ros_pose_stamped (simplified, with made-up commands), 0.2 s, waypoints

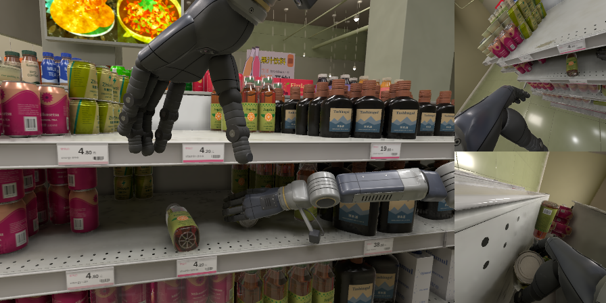R 665 -308 33, 76 -49 -43, 53 85 -2, 87, tips 15 -4 124, 21 98 126, 4 98 125, -12 99 122, -28 99 105. L 508 106 269, 0 0 -100, -100 0 0, 96, tips 15 12 123, 21 -106 124, 4 -106 125, -13 -107 122, -28 -104 102. Camera 333 319 299, 52 -84 -13, -85 -53 2
right_pose: {position: {x: 0.6649, y: -0.3077, z: 0.0325}, orientation: {x: 0.230, y: 0.814, z: -0.156, w: 0.510}}
right_gripper: {position: 0.0872}
right_thumb: {thumb_x: 0.0150, thumb_y: -0.0040, thumb_z: 0.1245}
right_index: {index_x: 0.0210, index_y: 0.0982, index_z: 0.1255}
right_middle: {middle_x: 0.0040, middle_y: 0.0983, middle_z: 0.1254}
right_ring: {ring_x: -0.0125, ring_y: 0.0986, ring_z: 0.1217}
right_little: {little_x: -0.0282, little_y: 0.0991, little_z: 0.1051}
left_pose: {position: {x: 0.5077, y: 0.1059, z: 0.2693}, orientation: {x: 0.707, y: -0.707, z: -0.001, w: 0.000}}
left_gripper: {position: 0.0960}
left_thumb: {thumb_x: 0.0151, thumb_y: 0.0120, thumb_z: 0.1231}
left_index: {index_x: 0.0211, index_y: -0.1057, index_z: 0.1242}
left_middle: {middle_x: 0.0040, middle_y: -0.1062, middle_z: 0.1253}
left_ring: {ring_x: -0.0125, ring_y: -0.1069, ring_z: 0.1215}
left_little: {little_x: -0.0281, little_y: -0.1044, little_z: 0.1022}

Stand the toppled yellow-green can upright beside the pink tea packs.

right_pose: {position: {x: 0.6654, y: -0.3076, z: 0.0326}, orientation: {x: 0.230, y: 0.814, z: -0.156, w: 0.510}}
right_gripper: {position: 0.0791}
right_thumb: {thumb_x: 0.0150, thumb_y: 0.0000, thumb_z: 0.1245}
right_index: {index_x: 0.0210, index_y: 0.0942, index_z: 0.1255}
right_middle: {middle_x: 0.0040, middle_y: 0.0933, middle_z: 0.1254}
right_ring: {ring_x: -0.0125, ring_y: 0.0936, ring_z: 0.1217}
right_little: {little_x: -0.0282, little_y: 0.0971, little_z: 0.1061}
left_pose: {position: {x: 0.5078, y: 0.1060, z: 0.2692}, orientation: {x: 0.708, y: -0.707, z: -0.001, w: 0.000}}
